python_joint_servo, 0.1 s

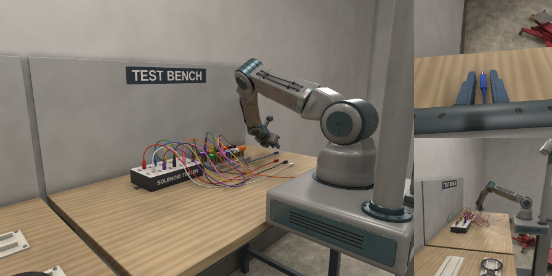R joints 4 66 -39 87 -54 23 -57, 560 -460 45, -1 -83 -56, -100 1 0, 21. Torso joints 558. Base. Camera -201 786 377, 70 -69 -20, -70 -71 -1
arm.servo_j([0.066, 1.152, -0.676, 1.524, -0.945, 0.399, -0.989])
arm.gripper.move(0.021)
torso.move(0.558)
base.move(0.000, 0.000, 0.000)

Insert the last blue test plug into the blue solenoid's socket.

arm.servo_j([0.076, 1.206, -0.678, 1.493, -0.944, 0.385, -0.961])
